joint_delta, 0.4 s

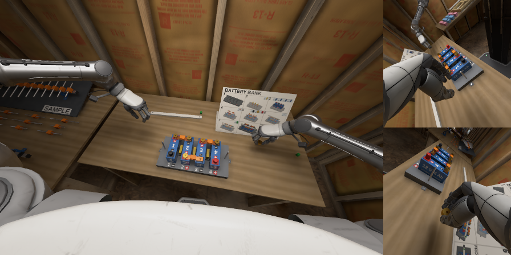R joints 23 72 -44 113 94 -49 -49, 498 -338 131, 1 0 -100, 22 97 0, 17, tips 15 32 134, 25 64 135, 7 67 135, -11 47 60. L joints 73 81 -86 114 128 -52 -73, 506 298 263, 0 0 -100, 20 98 0, 28, tips 15 -28 134, 26 -72 135, 7 -73 135, -11 -44 71. Torso joints 923. Base. Head 5 55. Camera 127 6 760, 57 5 -82, 9 -100 0

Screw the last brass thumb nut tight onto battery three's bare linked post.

R559450465565493407458485t501510498i499496499m500495498r500499500 L500500500500500500500501t500500499i500500500m499500500r500500499 B500500500 E501500
